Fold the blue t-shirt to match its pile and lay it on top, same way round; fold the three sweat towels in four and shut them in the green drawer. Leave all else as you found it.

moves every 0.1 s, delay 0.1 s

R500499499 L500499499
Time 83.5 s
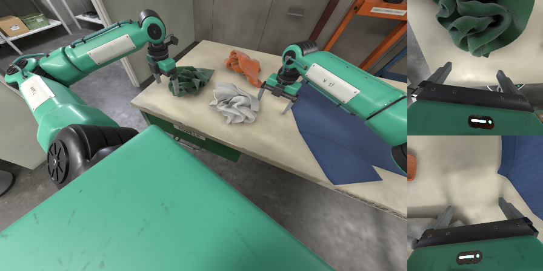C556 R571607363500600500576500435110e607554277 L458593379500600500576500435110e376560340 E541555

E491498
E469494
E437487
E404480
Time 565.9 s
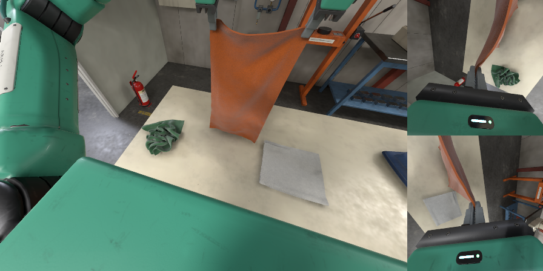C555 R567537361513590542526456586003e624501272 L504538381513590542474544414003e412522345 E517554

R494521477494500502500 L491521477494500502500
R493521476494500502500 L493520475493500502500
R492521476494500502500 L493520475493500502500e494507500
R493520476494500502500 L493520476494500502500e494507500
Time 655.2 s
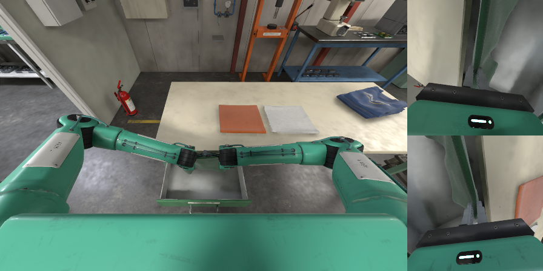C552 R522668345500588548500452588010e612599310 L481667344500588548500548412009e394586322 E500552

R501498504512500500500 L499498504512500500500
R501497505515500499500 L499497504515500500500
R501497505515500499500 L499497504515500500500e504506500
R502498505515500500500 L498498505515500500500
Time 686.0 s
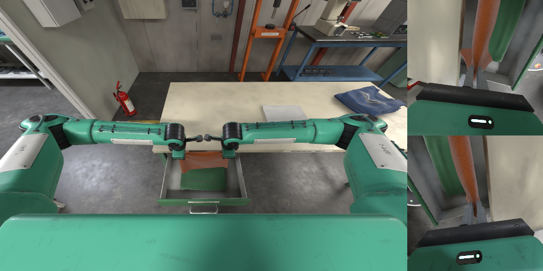C552 R524651341500597523499477597008e614580317 L471651340500597523501523403008e381580316 E500552

R500511504514500500500 L500511503515500500500
R499511503514500500500 L500511503515500500500
R500510503515500500500 L500510503514500500500
R501508504515500500500 L499508504514500501500e504509499
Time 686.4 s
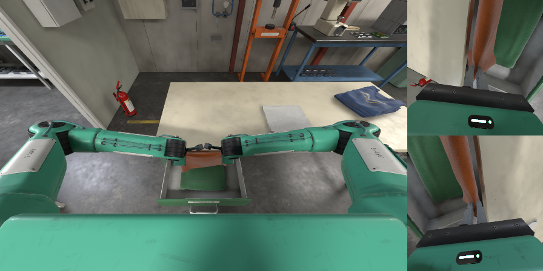C552 R524657343500590543499457590008e614586316 L471656342500590543501543410008e381586314 E500552

R500505505514500500500 L500506504514500501500
R500504504514500500500e496508499 L500503505515500500500
R500503504515500500500 L500502505515500500500
R500502504515500500500 L500502504514500500500
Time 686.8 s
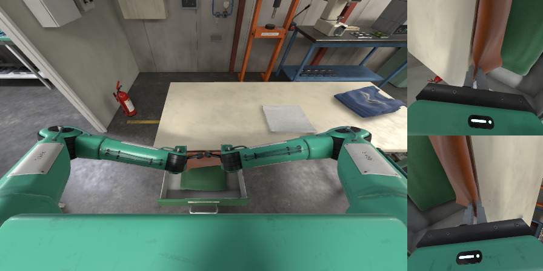C552 R524660345499579561499439579008e613591314 L471659345499579562501562421008e382591313 E500552

R501502504514500500500 L500502504514500500500
R500502504514500500500 L500502504514500500500
R500501504513500499500 L500502503513500500500
R500500502509500500500 L499501501509499500500
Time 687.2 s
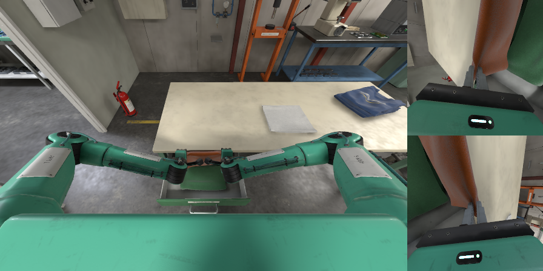C552 R524662347499564577499423564008e612596313 L471661347499564577500577436008e384596312 E500552

hold
hold
hold
hold
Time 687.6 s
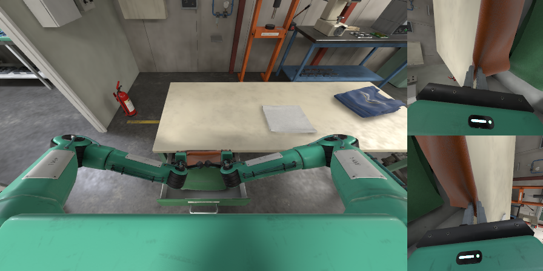C552 R524662348499558581499419558008e611598312 L471661347499558581501581442008e385599311 E500552

hold
hold
hold
hold
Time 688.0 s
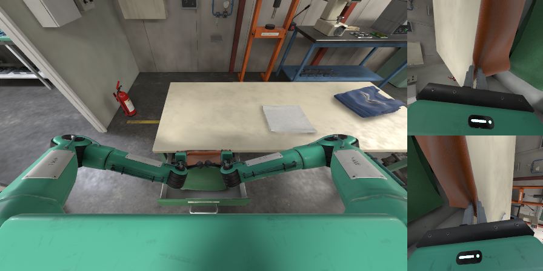C552 R524662348499558581499419558008e611598312 L471661347499558581501581442008e385599311 E500552

hold
hold
hold
hold
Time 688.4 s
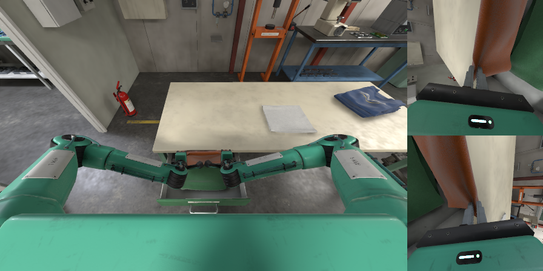C552 R524662348499558581499419558008e611598312 L471661347499558581501581442008e385599311 E500552

hold
hold
hold
hold
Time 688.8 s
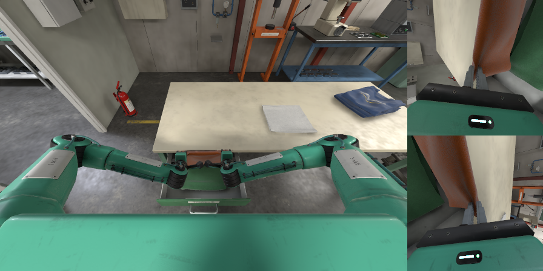C552 R524662348499558581499419558008e611598312 L471661347499558581501581442008e385599311 E500552

R500501499 L500500499501500500500
R500506496502500500500 L500506496502500500500e503503501
R500512493504500500500 L500512493504500500500
R500514491e495510497 L500514491
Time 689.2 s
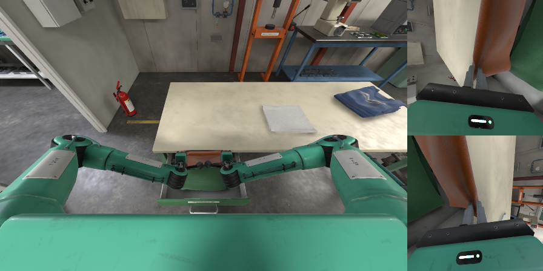C552 R524663348499558582499418558008e611599312 L471662347499558582501582442008e385599311 E500552

R500514490e495507498 L500514489
R500514488499500500500 L500514488499500500500
R500514487498500500500 L500514487497500500500
R500514486497500500500 L500513486496500500500
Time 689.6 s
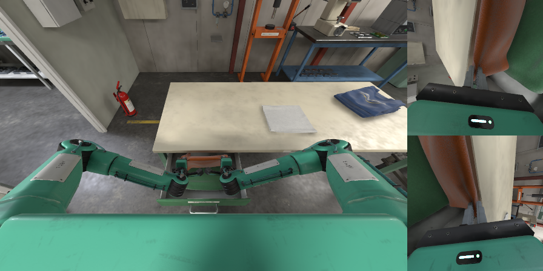C552 R524670343499556583500417556008e609603310 L471669343499556583501583444008e387604309 E500552

R500514486496500500500 L500513486496500500500
R500513487494500500500 L500514486495500500500
R501514486493500500500 L500514486493500500500
R501515486492500499500e499502500 L500514486492500500500e501502500
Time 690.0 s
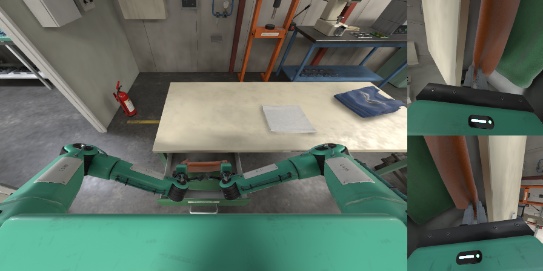C552 R524676338499562579499421562008e609606308 L471676337499562579501579438008e387607307 E500552

R500515486492500499500e498501501 L500514486492500500500
R500514486492500500500 L500514486492500500504
R500514485491500500500 L500514485491500500500
R500514485489500500500 L500515484489500499500
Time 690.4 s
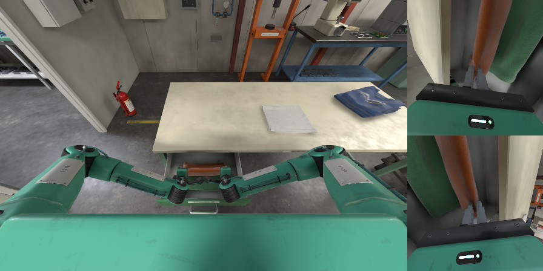C552 R524683332499571571499429571008e609608307 L471682331499571571501571429008e388608306 E500552

R500514485488500500500 L500514485489500499500
R501514485488500500500 L500514485489500500500
R500514485488500500500 L500514485488500500500
R500513486488500500504 L501512486488500500500
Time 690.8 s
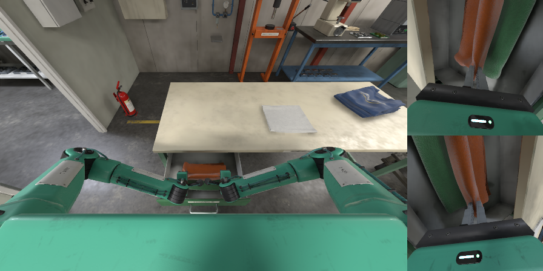C552 R524690326500581558499442581008e609609306 L471689325499581559501559419008e387610305 E500552

R500511489489500500500e499498503 L500510488489500500500
R500506494493500500500e499497503 L500506493493500500500
Re499498502
R500499498
